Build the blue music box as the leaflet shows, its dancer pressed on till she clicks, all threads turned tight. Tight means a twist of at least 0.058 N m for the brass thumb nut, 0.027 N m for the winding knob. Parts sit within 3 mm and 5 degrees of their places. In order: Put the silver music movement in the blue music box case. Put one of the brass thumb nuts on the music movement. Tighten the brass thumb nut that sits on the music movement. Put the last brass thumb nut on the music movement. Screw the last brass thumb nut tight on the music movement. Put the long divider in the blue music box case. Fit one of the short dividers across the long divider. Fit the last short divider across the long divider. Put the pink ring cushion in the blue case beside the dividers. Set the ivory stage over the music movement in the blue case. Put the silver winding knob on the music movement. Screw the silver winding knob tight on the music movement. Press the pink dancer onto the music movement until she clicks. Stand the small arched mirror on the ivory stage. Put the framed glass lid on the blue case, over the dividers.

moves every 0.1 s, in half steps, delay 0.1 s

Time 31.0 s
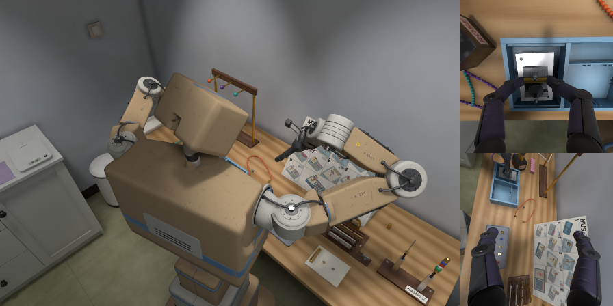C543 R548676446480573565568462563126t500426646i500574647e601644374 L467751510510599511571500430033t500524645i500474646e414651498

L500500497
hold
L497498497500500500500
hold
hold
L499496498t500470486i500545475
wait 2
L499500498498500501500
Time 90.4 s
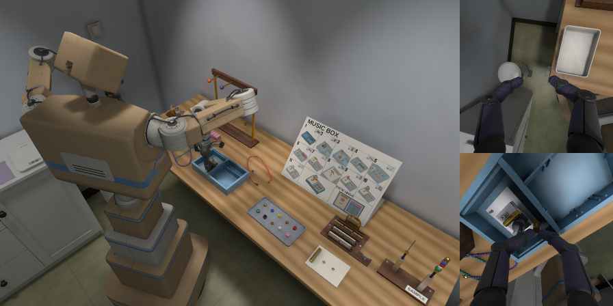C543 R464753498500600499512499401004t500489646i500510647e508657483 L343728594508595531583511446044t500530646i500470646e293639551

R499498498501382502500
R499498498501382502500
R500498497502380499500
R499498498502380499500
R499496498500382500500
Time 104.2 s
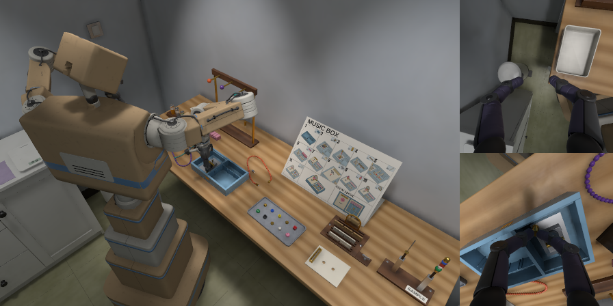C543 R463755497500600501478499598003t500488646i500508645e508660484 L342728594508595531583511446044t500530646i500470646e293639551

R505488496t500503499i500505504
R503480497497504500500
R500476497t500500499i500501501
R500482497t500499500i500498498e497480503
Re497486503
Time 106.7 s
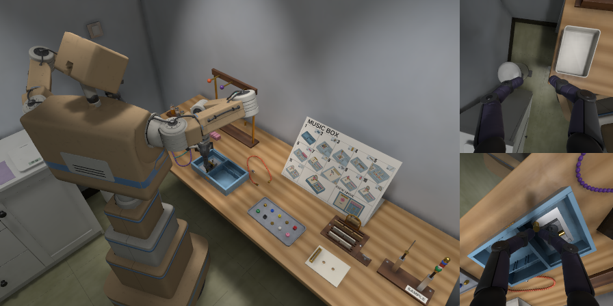C543 R463751497500600501487499599004t500489647i500510647e508658483 L343728594508595531583511446044t500530646i500470646e293639551

hold
R500484500502502499500t500495499i500505500
R504470507503504497500t500489499i500511500
R518458530509510498500t500490500
R533454554516516497500e509462479
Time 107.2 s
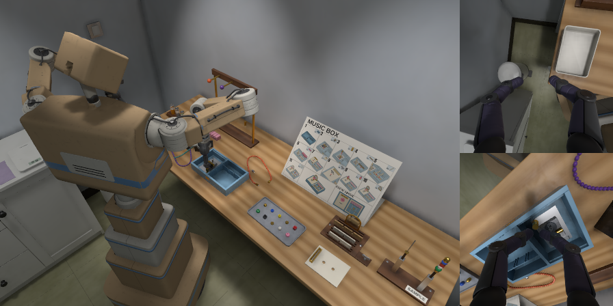C543 R464748498500600501488499599014t500484646i500515647e508655483 L343728594508595531583511446044t500530646i500470646e293639550

R543460571523520496500
R549472582530524495500t500499500
R550482586537526494500
R550488586544528493500
R550494586550528497500
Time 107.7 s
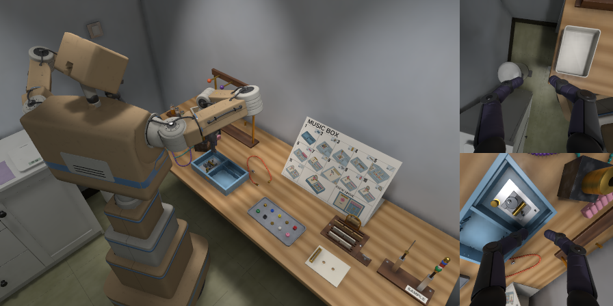C543 R475739518506597523507476597026t500478646i500521647e512650476 L343728594508595531583511446044t500530646i500470646e293639550

R550498589552526500500e520538462
R550502586552522500500e519540460
R552504585550520500500
R547504573543516500500
R539502561534512500500
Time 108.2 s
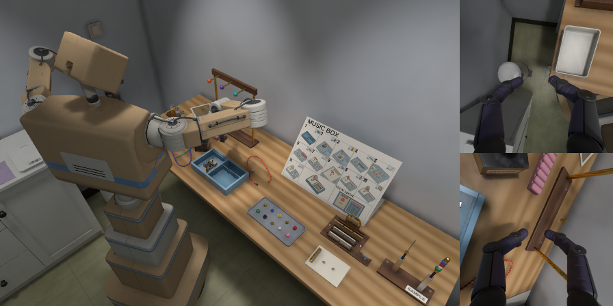C543 R489739543516578560527438574026t500478646i500521647e516660467 L343728594508595531583511446044t500530646i500470646e293639551

R527502540523508499500
R514500522514502501500
R503498510508500501500
R500498503
hold
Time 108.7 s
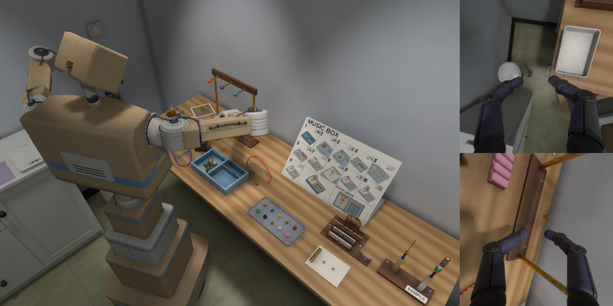C543 R496740553520566572531426559026t500478646i500521647e517666464 L343728594508595531583511446044t500530646i500470646e293639551

hold
hold
hold
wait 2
Re498526491
Re499544480
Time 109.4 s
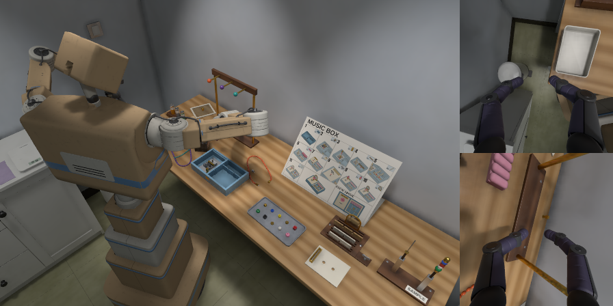C543 R496740554520566573531425559026t500478646i500521647e517666464 L343728594508595531583511446044t500530646i500470646e293639551

R500498497e497542481
Re496540483
Re494540484
Re491542484
Re490544485
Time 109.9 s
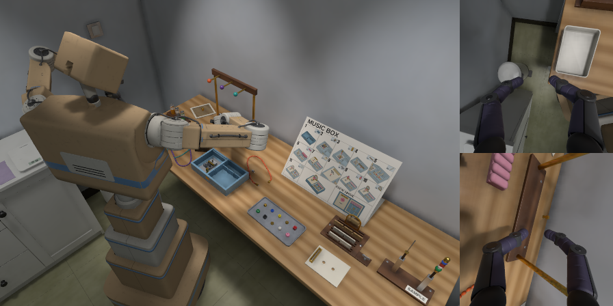C543 R496740554520566572531426559026t500478646i500521647e517677458 L343728594508595531583511446044t500530646i500470646e293639551

Re488544486
Re485546486
Re481546487
Re478550487
Re474552488
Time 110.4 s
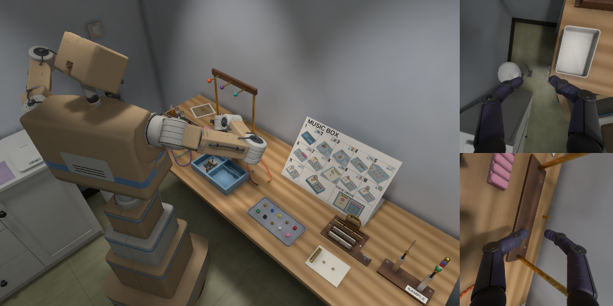C543 R496740554520566572531426559026t500478646i500521647e513688454 L343728594508595531583511446044t500530646i500470646e293639551

Re471554491
Re464556492
Re461556494
Re468542496
R502496499
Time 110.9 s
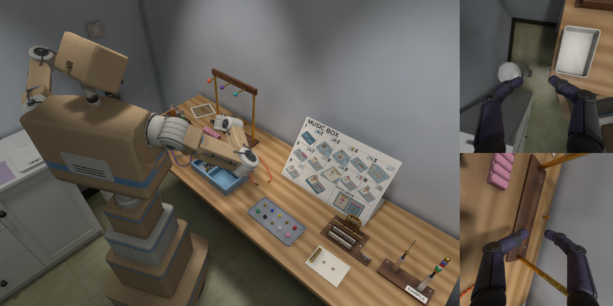C543 R496740554520566572531426559026t500478646i500521647e505702450 L343728594508595531583511446044t500530646i500470646e293639551

hold
hold
hold
R500498506501506504500
R503504513503512510500
R507508520507522518500
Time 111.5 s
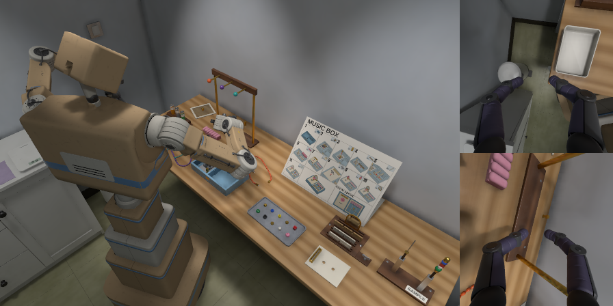C543 R496740554521566572533426559026t500478646i500521647e503705450 L343728594508595531583511446044t500530646i500470646e293639551

R509512526511530525500
R510514531515538532500
R513514531517544538500
R512512529518546540500
R512512529521546540500
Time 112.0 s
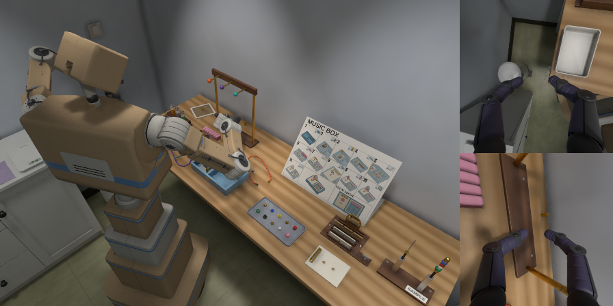C543 R499744562525565572565434537026t500478646i500521647e496711454 L343728594508595531583511446044t500530646i500470646e293639551

R511510528521546540500
R511510528523544539500
R512510529523544539500
R513510528523546539500
R513510528524542537500e466510534
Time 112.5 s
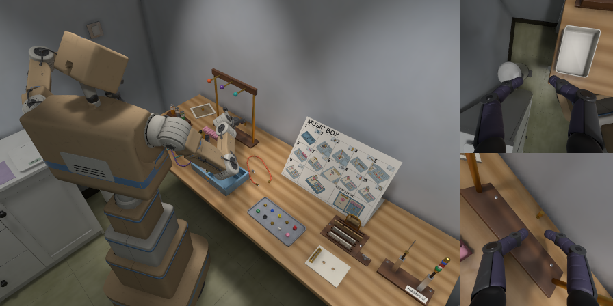C543 R503748570531562572592462493026t500478646i500521647e486718460 L343728594508595531583511446044t500530646i500470646e293639551

R512510529523538533500e471504533
R513510528520532530500
R512506524515526524500
R509504516510518515500
R505502512507510508500
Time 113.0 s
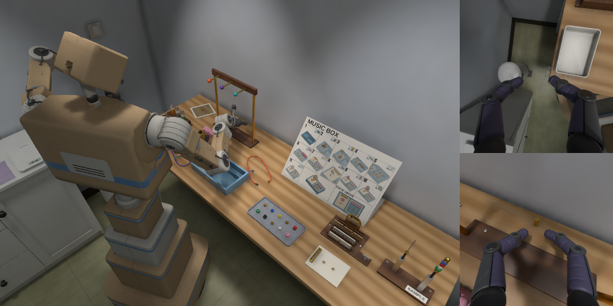C543 R507752578537559572590495458026t500478646i500521647e477719468 L343728594508595531583511446044t500530646i500470646e293639551

R504498505503504503500
R500498500501502502500
hold
hold
hold
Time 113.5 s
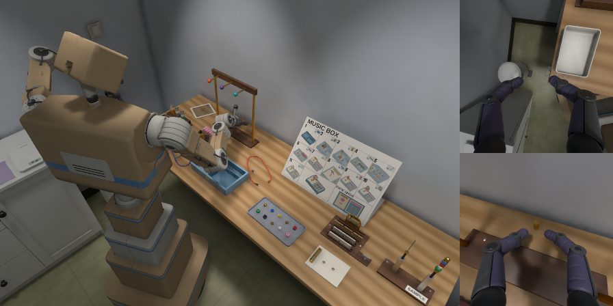C543 R507752580538559572588500453026t500478646i500521647e476719470 L342728594508595531583511446044t500530646i500470646e293639551

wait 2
R504502505
R509508513
R511514519503500500500
R512518524
R514518525
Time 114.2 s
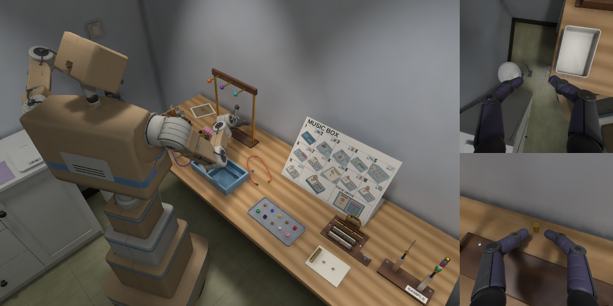C543 R509755584538558572588500453026t500478646i500521647e475718473 L343728594508595531583511446044t500530646i500470646e293639551

R514518525
R510514518
R506508510
R504502505
hold
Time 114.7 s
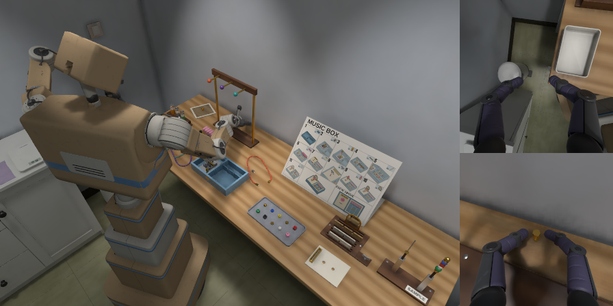C543 R512760589538558572588500453026t500478646i500521647e474713481 L343728594508595531583511446044t500530646i500470646e293639551

hold
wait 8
Rt500505500i500495500
hold
Rt500505500i500495500
Rt500505500i500495500
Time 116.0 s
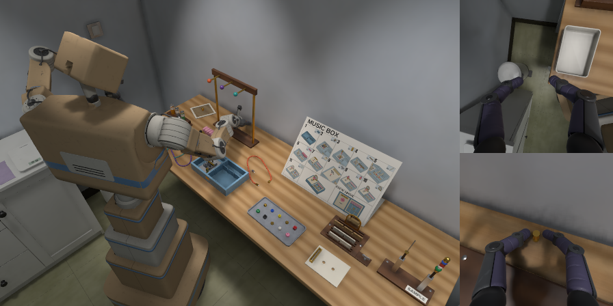C543 R512760589538558572588500453018t500482646i500517647e474713482 L343728594508595531583511446044t500530646i500470646e293639550

Rt500505500i500495500
Rt500505500i500495500
Rt500501500i500499500
Rt500505498i500492497
Rt500510495i500484493
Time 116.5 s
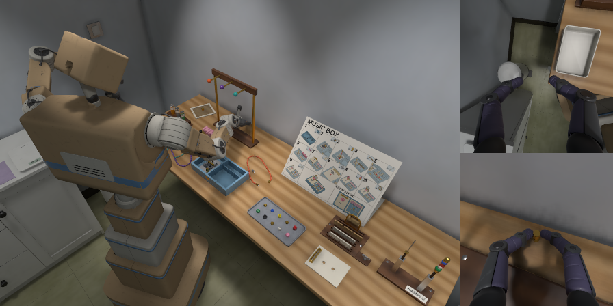C543 R512760589538558572588500453011t500486647i500514647e474713482 L342728594508595531583511446044t500530646i500470646e293639550

Rt500513493i500480490
R500492497t500512494i500481491
R500482497t500513495i500480491
R495474488
R488466476i500481491
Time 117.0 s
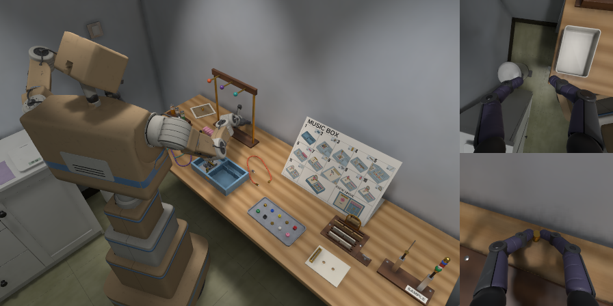C543 R512758589538558572588500453008t500488646i500512646e474713481 L343728594508595531583511446044t500530646i500470646e293639550

R475460456e511524454
R467454436
R458454423500498500500
R454458418
R453464411500498500500
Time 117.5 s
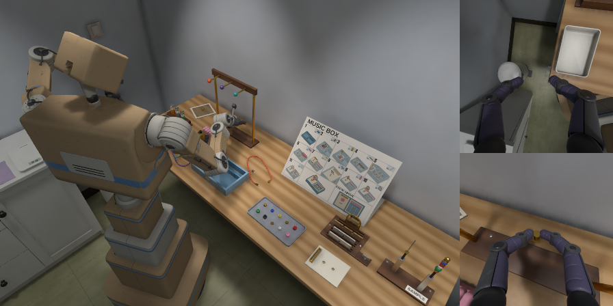C543 R504747575538558572589500454008t500488646i500513646e476720467 L342728594508595531583511446044t500530646i500470646e293639550

R453470408500494500500e507516423
R457474410498492501500e509510421
R457478407498490501500e501508418
R457482407498488501500e492506414
R454486410500484500500e488502413
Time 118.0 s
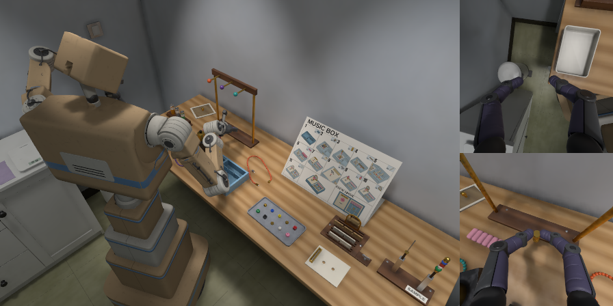C543 R492740551532559574592501460008t500488646i500513646e477725444 L343728594508595531583511446044t500530646i500470646e293639551

R450492408500482500500e490492408
R444500411500482500500e493484406
R440510417500482500500e479482408
R438522424500482500500e453484411
R445534433500486500500e434484420
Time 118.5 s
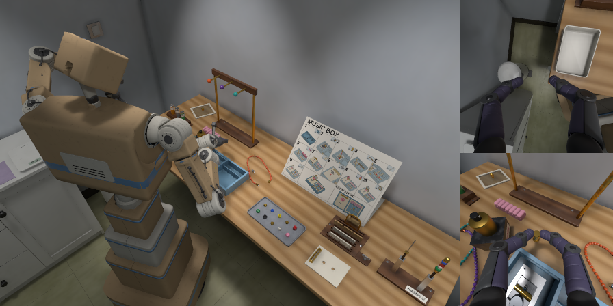C543 R477741528520559579597501475008t500488646i500513646e474722418 L343728594508595531583511446044t500530646i500470646e293639551

R460548447500492500500e434486438
R477546470e453492464
R490534485e474498485
R496518493
R499508496
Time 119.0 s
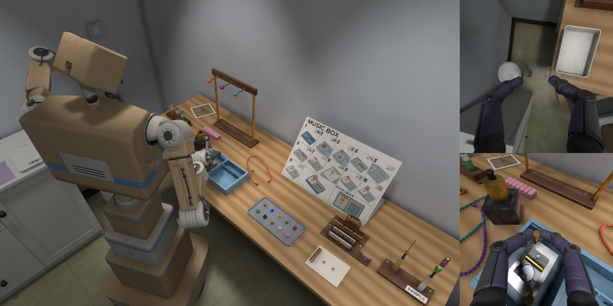C543 R470751518516559579598501480008t500488646i500513646e460719404 L342729594508595531583511446044t500530646i500470646e293639551

R499502498
hold
hold
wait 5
R500498500
hold
